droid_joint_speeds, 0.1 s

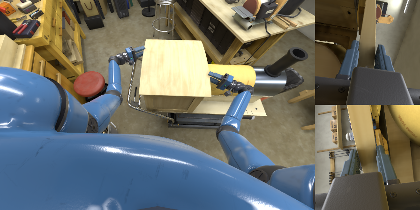R joints 19 27 66 90 -95 3, 626 -171 828, 25 97 0, 1 -1 -100, 32. L joints 27 34 55 91 -71 -1, 733 308 827, 72 -69 0, 0 0 100, 31. Torso joints 487. Base. Camera 90 17 1390, 40 12 -91, 28 -96 0

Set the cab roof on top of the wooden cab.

[0.00, 0.02, -0.18, -0.02, 0.00, -0.17, 1.00, 0.00, 0.05, -0.23, 0.07, 0.00, -0.20, 1.00, 0.000, 0.000, 0.000, 0.00]
